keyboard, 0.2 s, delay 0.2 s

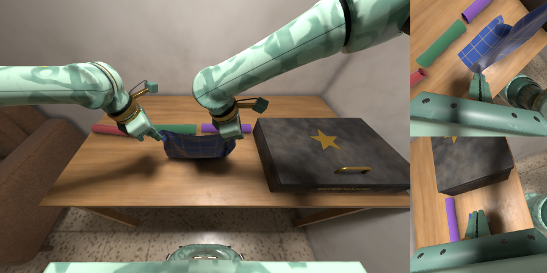R 111 332 286, 47 87 15, 0 17 -99, 2. L -152 334 282, 27 94 19, 54 1 -84, 2. Base. Head 0 50. Camera 529, 0 77 64, 100 0 0

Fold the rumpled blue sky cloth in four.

R> r12 w12 x2 L> r13 w13 x1
